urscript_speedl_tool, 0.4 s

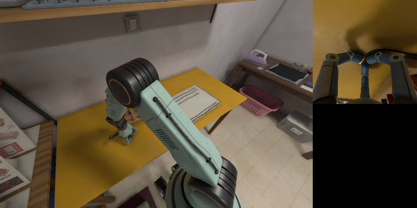R -186 712 314, 12 99 1, -12 0 99, 11, tips 0 -15 131, 11 7 129, -10 7 129. Base. Head -34 49. Camera 713, 0 75 66, 100 0 0

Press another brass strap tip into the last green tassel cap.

speedl(in_tool([0.000, 0.000, 0.003, 0.00, 0.00, 0.00]), a=5)
rq_move(239)
set_thumb([0.000, 0.001, 0.002])
set_index([0.003, 0.001, 0.004])
set_middle([-0.004, 0.001, 0.004])
set_base([0.000, 0.000, 0.000])
set_head([0.00, 0.00])
